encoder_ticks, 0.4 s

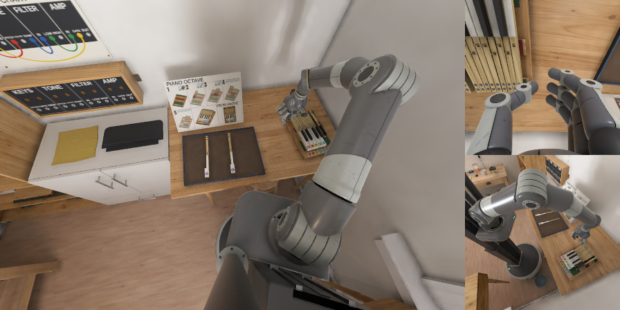R joints 17 59 26 82 -38 50 -116, 707 23 107, 4 8 -100, -47 88 6, 16, tips 0 -20 176, 30 19 178, 0 19 178, -30 19 178. Torso joints 910. Base. Camera 0 172 918, 43 11 -90, 25 -97 0
2237,2714,2339,2978,1613,2621,730,16,0,-20,176,30,19,178,0,19,178,-30,19,178,910,0,0,2048

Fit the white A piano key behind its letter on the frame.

2124,2649,2322,3114,1631,2543,935,16,0,-20,176,30,18,178,0,18,178,-30,19,178,910,0,0,2048
